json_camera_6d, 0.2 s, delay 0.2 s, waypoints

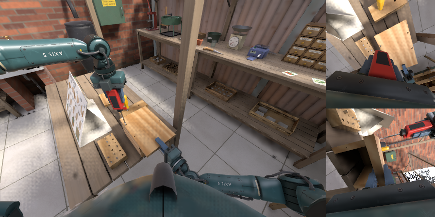R -24 158 560, -63 -54 56, 0 -72 -69, 18. L -199 -37 504, 1 72 69, 100 -1 -1, 42. Base. Head 0 44. Camera 633, 0 -72 -69
{"right": {"position": [-0.024, 0.158, 0.560], "rotation": [-0.775, 0.439, -0.454, -0.002, -0.721, -0.693], "gripper": 0.018}, "left": {"position": [-0.199, -0.037, 0.504], "rotation": [0.002, -0.693, 0.721, 1.000, -0.008, -0.011], "gripper": 0.042}, "base": [0.000, 0.000, 0.000], "head": [0.000, 0.768]}

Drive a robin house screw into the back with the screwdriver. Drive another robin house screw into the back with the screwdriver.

{"right": {"position": [-0.024, 0.158, 0.561], "rotation": [-0.775, 0.440, -0.453, -0.001, -0.718, -0.696], "gripper": 0.000}, "left": {"position": [-0.195, -0.036, 0.504], "rotation": [-0.005, -0.689, 0.725, 1.000, -0.014, -0.007], "gripper": 0.032}, "base": [0.000, 0.000, 0.000], "head": [0.000, 0.768]}
